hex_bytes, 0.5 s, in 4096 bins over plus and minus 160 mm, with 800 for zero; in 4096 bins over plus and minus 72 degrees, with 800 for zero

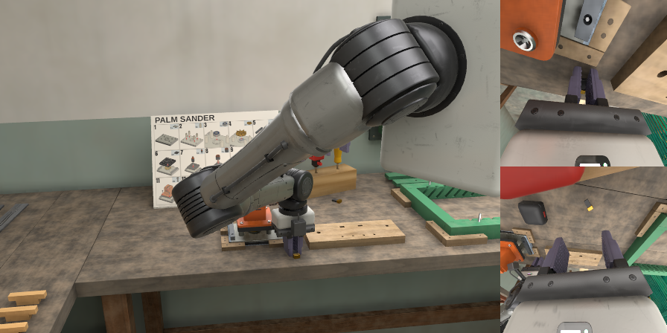R 248 386 1277, 0 100 0, 91 0 41, 56. L 93 551 976, 0 100 0, 96 0 27, 12. Base. Camera 564, -1 32 95, 100 2 0

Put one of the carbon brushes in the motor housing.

7567407DA82681D7BC67F7FF8007277F77FD7F2FFF800800800
